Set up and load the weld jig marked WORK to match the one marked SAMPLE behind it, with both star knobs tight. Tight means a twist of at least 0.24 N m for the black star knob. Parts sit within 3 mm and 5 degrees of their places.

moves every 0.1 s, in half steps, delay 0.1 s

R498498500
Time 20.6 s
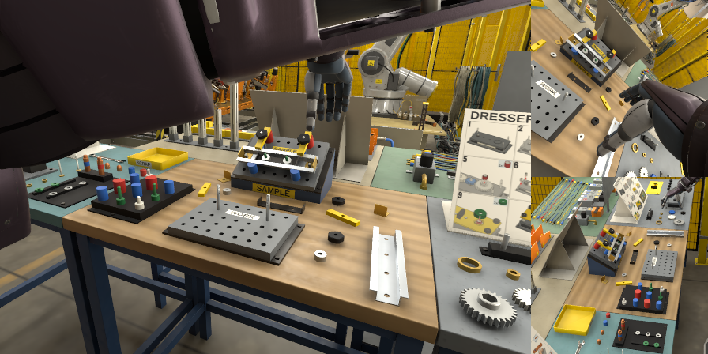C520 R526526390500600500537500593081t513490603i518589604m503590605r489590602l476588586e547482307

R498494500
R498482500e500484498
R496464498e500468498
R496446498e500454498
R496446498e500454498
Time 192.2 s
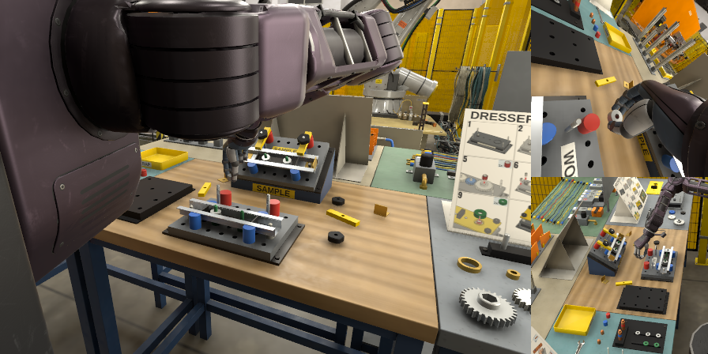C520 R484571440499600502459498591016t513524604i520552605m506553605r492534548l482534543e540498378

R524498394500438502500e564506428
R522498397500438502500e562518424
R519498403500442502500e550522431
R517498415498448502500m499491496r500501499l500501499
R512502433498458500500
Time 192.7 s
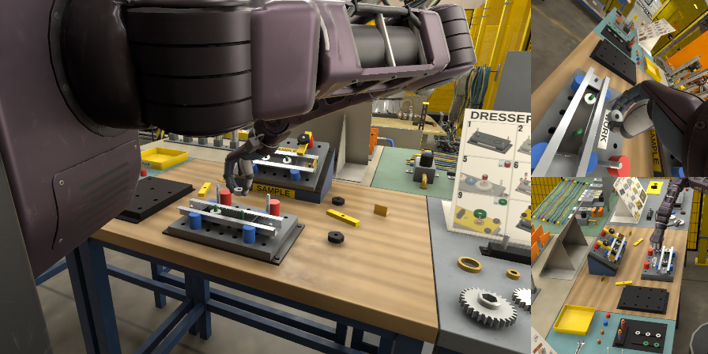C520 R490570416498600502420497560016t513524604i520552605m506553605r492535548l482534543e555500361

R509508451498470500500
R504512472500482500500
R501514486t502514496i499493498m500494498
hold
R498504498498500500500
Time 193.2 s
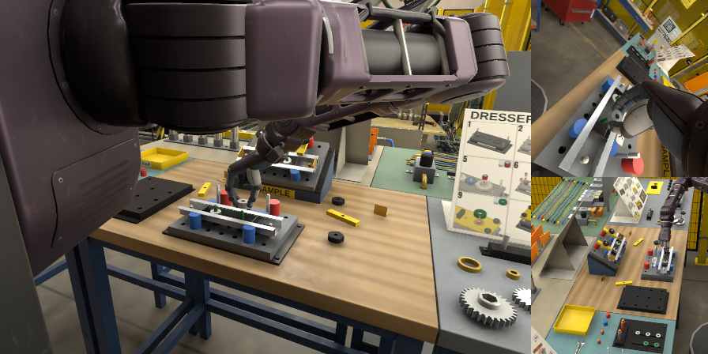C520 R493572405497600501408497540016t513524604i520552605m505553605r492536547l482535542e559502354

Rt501514496
hold
hold
hold
R496502498502500498500
R494504498
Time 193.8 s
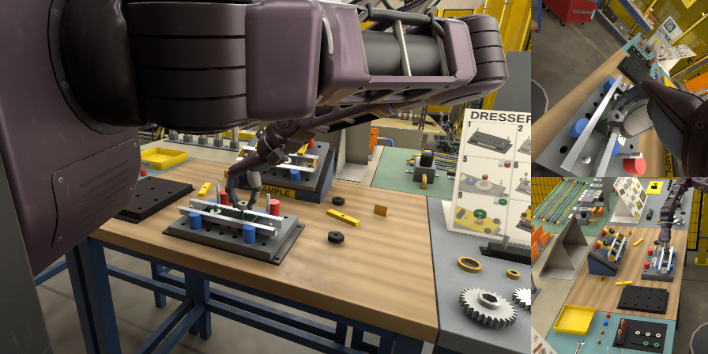C520 R493572405497600500408497540017t513524604i520553605m505553605r492536547l482535542e559503354

R496504498
R498506500
R498506500502500500500
R498508500
R498508498
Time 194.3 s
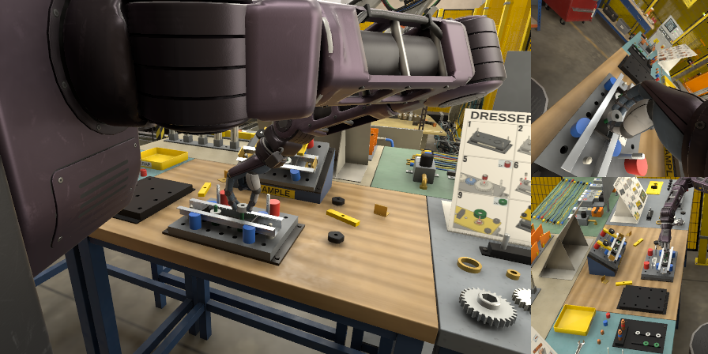C520 R493574405498600502408497540017t513524604i520553605m505553605r492536547l482535542e558503355

R498510498
R498510498
R498512498m500493497
R498510498
R498510498
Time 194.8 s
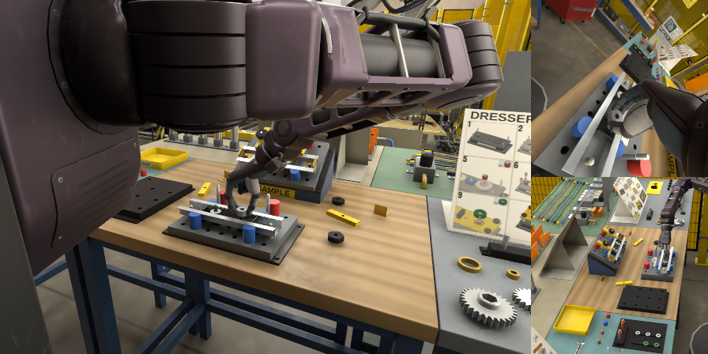C520 R492576405498600502408497540016t513524604i520553605m505553605r492536547l482535542e558504355

R498510500
R498510500
R500510498
R498510498
R498510498
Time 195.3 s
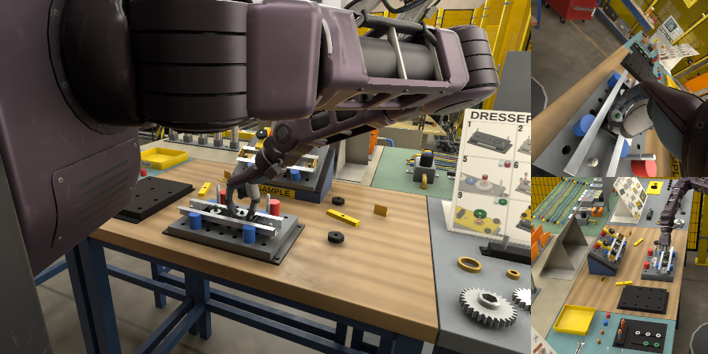C520 R492579405498600502408497540017t513524604i520553605m505553605r492536547l482535542e558506356

R498508498
hold
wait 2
Rt501507499i499496499m500496499
Rt501500500i500500501m500499500
Rt500498500i500502500m500502500
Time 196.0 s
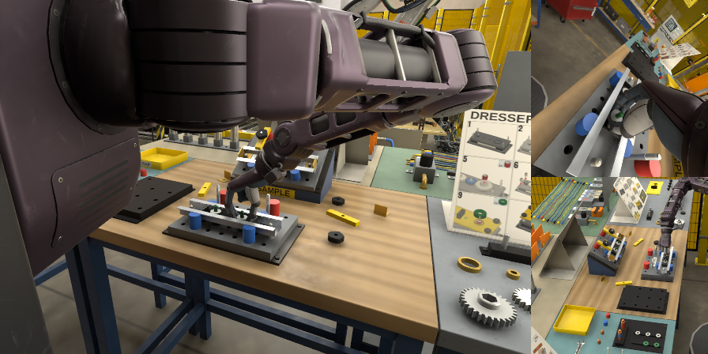C520 R492581405498600502408497540017t513524604i520553605m505554605r492536547l482535542e558506356

Rt500496500i500504500m500504500
Ri500503499
Rt500497500
hold
Rt500496500
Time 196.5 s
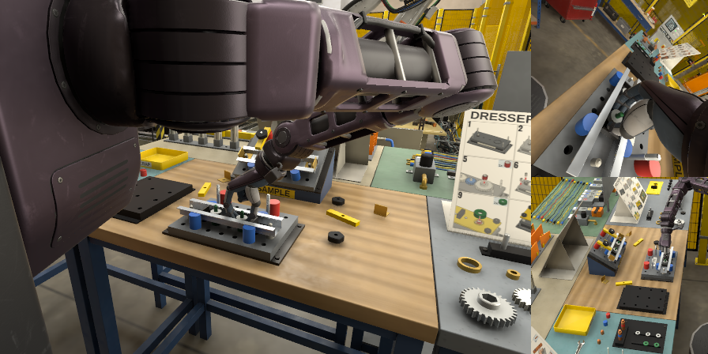C520 R492581405498600502408497540023t513522604i520557605m506558606r492536547l482535542e558506356

hold
Rt500495500
R500490500
R500470500500502500500t500495500
R512444505500510500500t500495501
R533424512500522500500t500498501i500502500r500500501l500500501e516462463
R557428523500538500500t500502500r500500503l500499503
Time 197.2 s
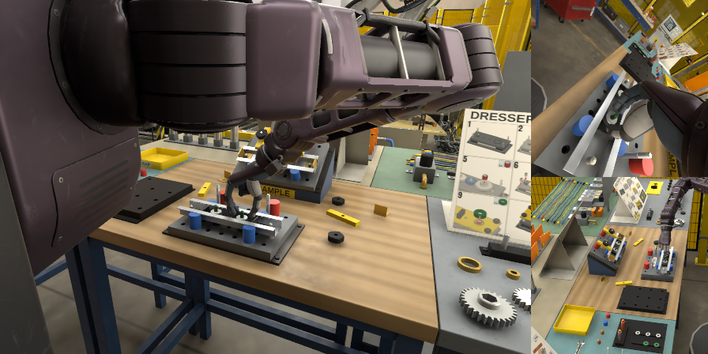C520 R493576405498600502409497542027t513517604i520557605m506558606r492536547l482535542e559504354

R580452532500554500500t500503500r500499503l501497503
R596480539498564498500t500503500m500501500r500498505l500499503
R602500540498566498500r500500503l501498503
R603512542498566498500r500500503
R605522542500568498500l501499502
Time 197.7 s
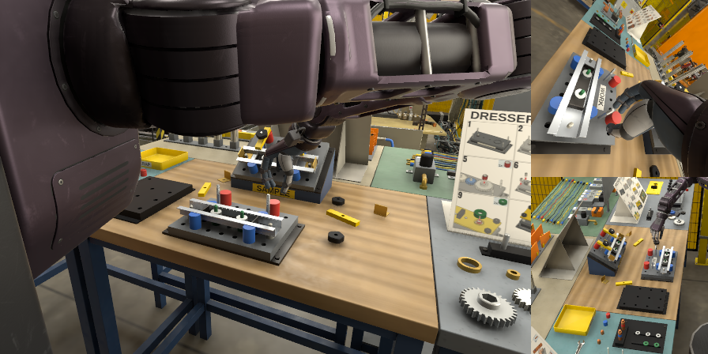C520 R513566413499600502435498576026t513520604i520559605m506559606r492534552l482533547e563500343

R603524542500568498500r500500502
R605526542500568498500l500500501
R603526542500566498500e497508510
R603526542500568498500r500499501l500500501e495506518
R603524542500568498500e492508529
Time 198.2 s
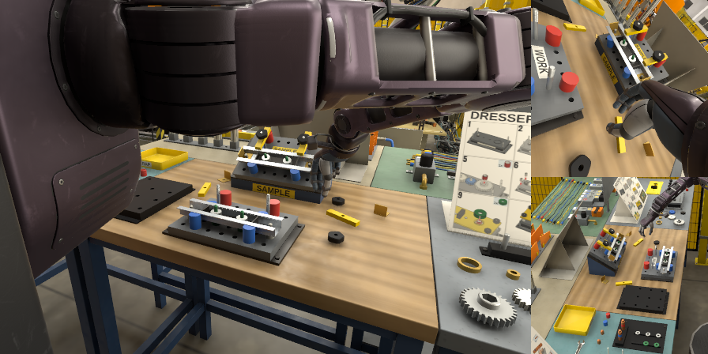C520 R539571423500600501486499599026t513520604i520559605m506559606r492535554l482532549e564502341

R605524542500568498500l500501501e490512535
R603524542500566498500e484512545
R603526542500566498500
R590522539500560498500
R576518532500552498500
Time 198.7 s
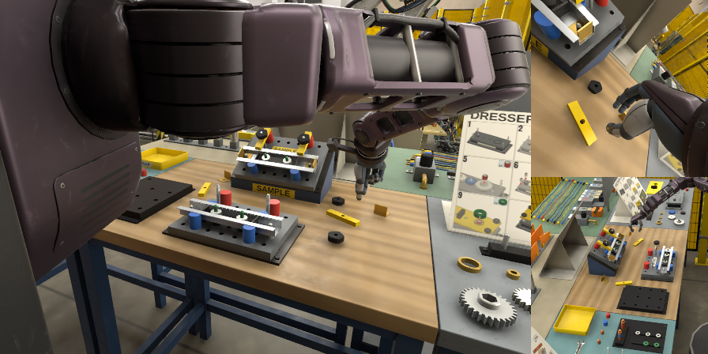C520 R564577433500600500541500591026t513520604i520559605m506559606r492534555l482533550e561505350

R555512523502538498500
R535508514502524498500
R516504507500512498500
R504502502
hold
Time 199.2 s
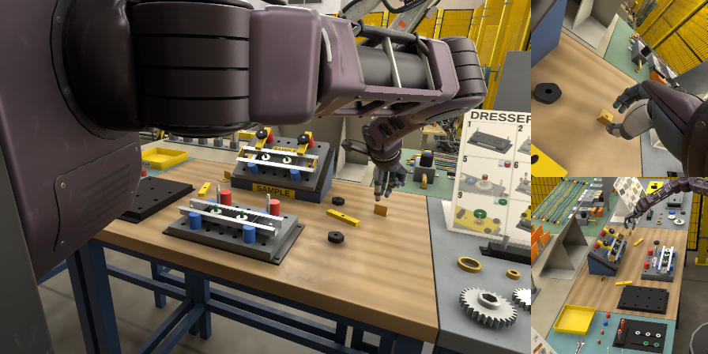C520 R577581438500600500566500575026t513520604i520559605m506559606r492534555l482533550e556508358

hold
hold
hold
R500512498500496500500
R502526496502492500500
R502532496
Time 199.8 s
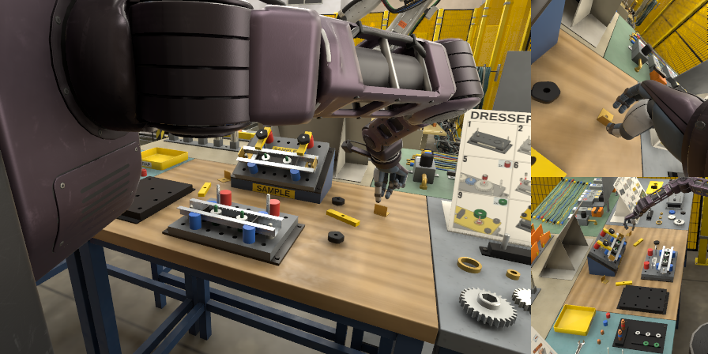C520 R578582438500600500565500576026t513520604i520559605m506559606r492534555l482533550e556509359

R500530496500496500500
R496522498
R498512498
R498504498
hold
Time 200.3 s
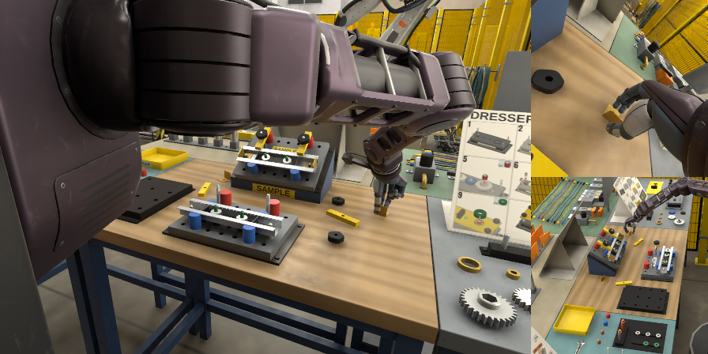C520 R578588438500600500563500578026t513520604i520559605m506559606r492534555l482533550e555512360

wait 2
Rt500504500i500495500m500494499
hold
Rt500504500i500495500m500494500
Rt500504500i500495500m500495500
Ri500495500m500495500
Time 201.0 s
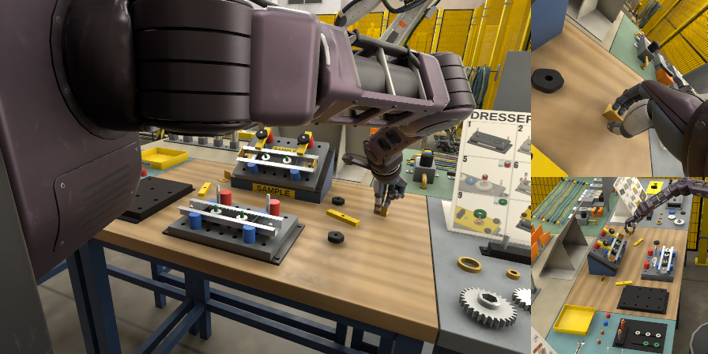C520 R578588438500600500563500578017t513524604i520554605m506553605r492534555l482533550e555513360

Rt500504500i499495500m500495500
Rt500504500i499495500m500495500
Rt499504500i500495500m500495500
Rt499504500i500495500m500495500
Rt500504500i500495500
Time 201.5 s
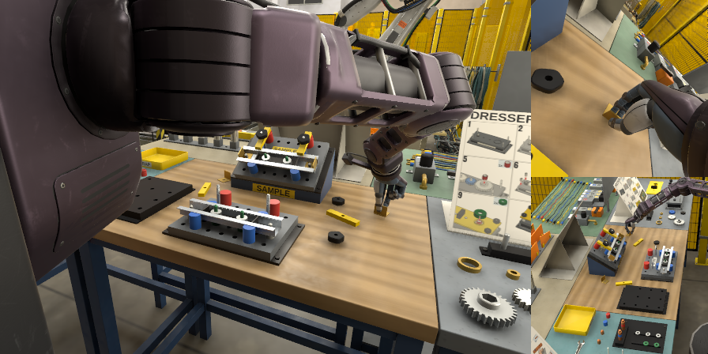C520 R578588438500600500563500578004t513529604i520547606m506546605r492534555l482533550e555513360

Rt500505500
Rt501505498i499497498m499497498
Rt501510496i498495497m499495497r500500498l500500498
Rt502515494i498493497m499493496
R494488496500496500500i499494497r500500497l501500498
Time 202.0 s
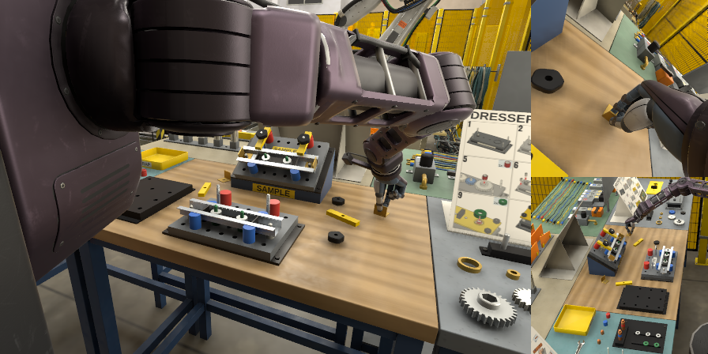C520 R578588438500600500563500578000t512532604i520543605m505543605r492534555l482533550e555513360

R485470491502492500500i499493497m499493496l501500498
R467458480502478500500i498493497r500500498e524470465
R444460465502458500500r500500498l500500498e531468446
R425470454502444500500e532474434
R417478449502436500500r500500498l500500498e528482436
